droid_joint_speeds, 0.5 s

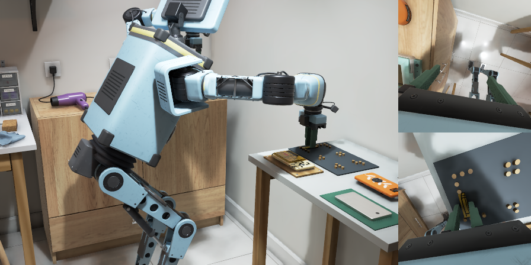R joints 131 61 -108 97 -87 79 39, 527 -381 25, 1 0 -100, -7 -100 0, 21. L joints 18 119 40 127 126 -90 51, 354 310 243, 0 0 -100, 0 -100 0, 110. Torso joints 333. Base. Camera -549 -1665 590, 41 86 -31, 90 -43 0

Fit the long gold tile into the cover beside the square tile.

[-0.01, 0.00, 0.00, 0.00, -0.01, -0.01, 0.00, 0.90, 0.00, 0.00, 0.00, 0.00, 0.00, 0.00, 0.00, 0.00, 0.000, 0.000, 0.000, 0.000]
